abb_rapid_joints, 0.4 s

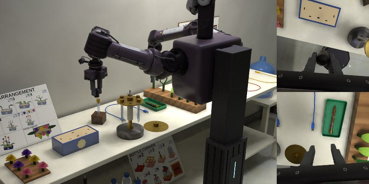R joints 102 19 -127 54 -69 28 113, 637 -236 215, 0 0 -100, 23 -97 0, 40. L joints 144 64 -138 114 -84 20 143, 420 343 328, 0 0 -100, 19 -98 0, 31. Torso joints 761. Base. Camera -1034 1297 967, 72 -60 -35, -64 -77 0
T_ROB_R: MoveAbsJ [102.3,19.4,-127.4,53.6,-68.7,28.4,112.7], vmax, fine, tool0;
T_ROB_R: g_MoveTo 40.3;
T_ROB_L: MoveAbsJ [144.1,63.8,-137.8,113.8,-84.1,20.3,142.5], vmax, fine, tool0;
T_ROB_L: g_MoveTo 30.5;
Set_torso [761.3];
Set_base [0.0,0.0,0.0];

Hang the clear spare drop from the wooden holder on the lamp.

T_ROB_R: MoveAbsJ [103.0,18.2,-128.1,54.4,-68.3,29.0,108.0], vmax, fine, tool0;
T_ROB_L: g_MoveTo 20.7;
